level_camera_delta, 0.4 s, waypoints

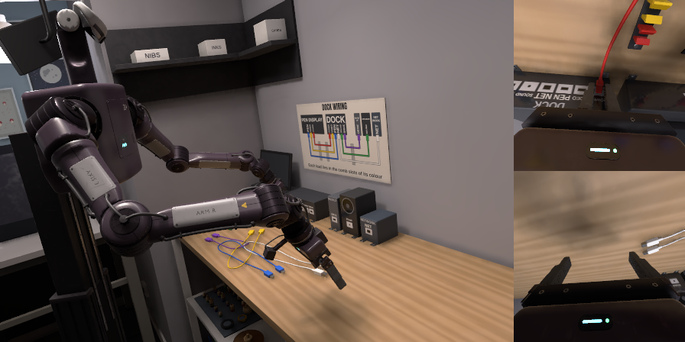R 106 464 801, 41 90 14, -33 1 94, 110. L 49 504 1521, 40 89 24, -50 -1 87, 18. Base. Camera 554, -3 22 98, 99 15 0

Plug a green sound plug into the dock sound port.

R500500500500500500456 L488484494500500500500 B500500500
